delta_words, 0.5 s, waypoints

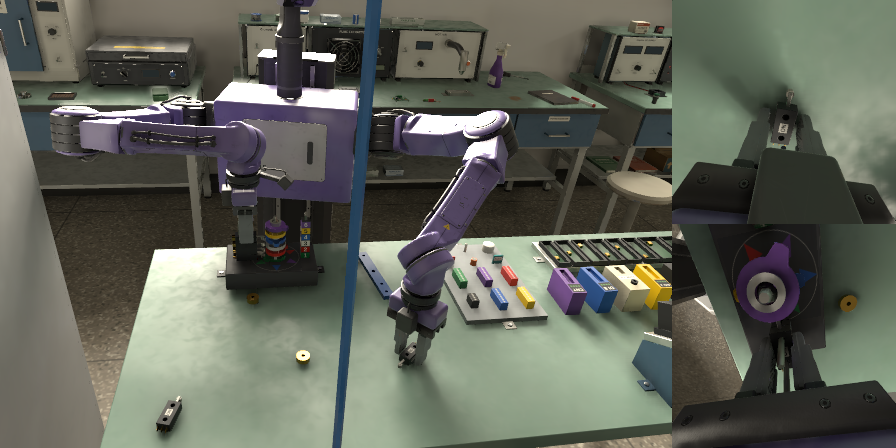R -164 592 950, 0 100 0, 16 0 -99, 21. L 177 683 707, 1 100 0, -78 1 63, 33. Base. Camera 698, 3 51 86, 100 -5 0

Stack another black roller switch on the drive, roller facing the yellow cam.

R down 1 open 12 L up 1 close 33 B500500500
